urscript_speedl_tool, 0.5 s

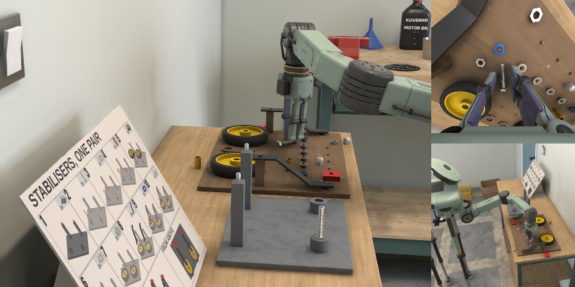R 198 501 1697, -5 100 -3, 52 0 -85, 28. Base. Camera 551, 0 30 95, 100 0 0

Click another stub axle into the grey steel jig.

speedl(in_tool([-0.010, -0.003, 0.023, 0.00, -0.02, -0.12]), a=5)
rq_move(196)
set_base([0.000, 0.000, 0.000])
